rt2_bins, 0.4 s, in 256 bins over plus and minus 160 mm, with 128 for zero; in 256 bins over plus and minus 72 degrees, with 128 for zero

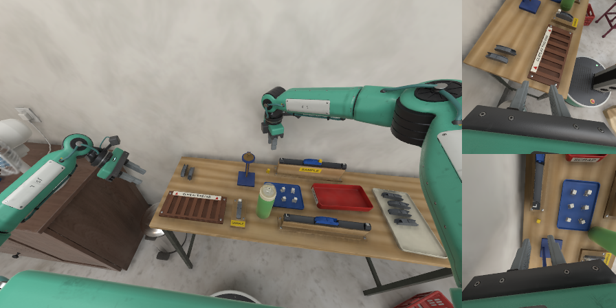R 714 -104 198, 2 -13 -99, -97 -25 1, 32. L 501 404 166, 11 -63 -77, -98 -18 0, 38. Base. Camera 137 11 680, 71 8 -70, 11 -99 0

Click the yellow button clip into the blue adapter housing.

0 128 128 68 131 128 85 182 128 128 128 128 128 128 167 128 128 128
